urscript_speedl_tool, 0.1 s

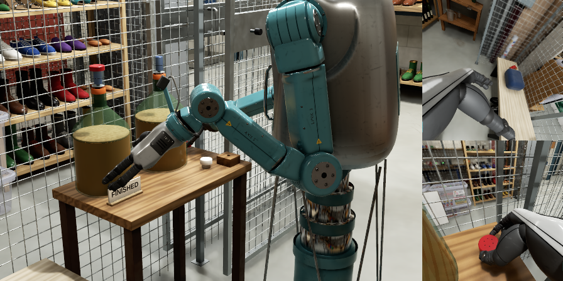R -93 668 1963, -67 73 -14, -20 0 98, 24, tips 15 19 124, 15 73 125, 7 44 69. L -183 413 1082, -64 53 56, 39 -41 82, 96, tips 15 12 123, 21 -106 124, 4 -106 125. Base. Camera 705, 0 32 95, 100 0 0

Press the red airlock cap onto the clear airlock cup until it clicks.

speedl(in_tool([0.143, -0.040, -0.154, 0.14, 0.00, -0.13]), a=5) # right
rq_move(228) # right
set_thumb([0.000, 0.000, 0.000]) # right
set_index([0.000, 0.000, 0.000]) # right
set_middle([0.000, 0.000, 0.000]) # right
speedl(in_tool([0.000, 0.000, 0.000, 0.00, 0.00, 0.00]), a=5) # left
rq_move(0) # left
set_thumb([0.000, 0.000, 0.000]) # left
set_index([0.000, 0.000, 0.000]) # left
set_middle([0.000, 0.000, 0.000]) # left
set_base([0.000, 0.000, 0.00])
